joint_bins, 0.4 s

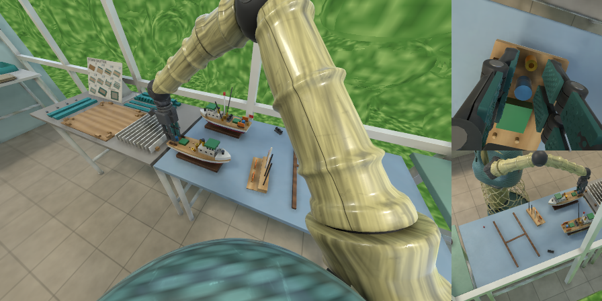R joints 129 -5 39 84 -33 -55 -5, 769 153 919, 0 0 -100, 82 -57 0, 28. Torso joints 556. Base. Camera 131 -13 1407, 70 -12 -71, -16 -99 0

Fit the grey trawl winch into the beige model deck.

143 145 136 138 125 114 112 64 128 128 128 128
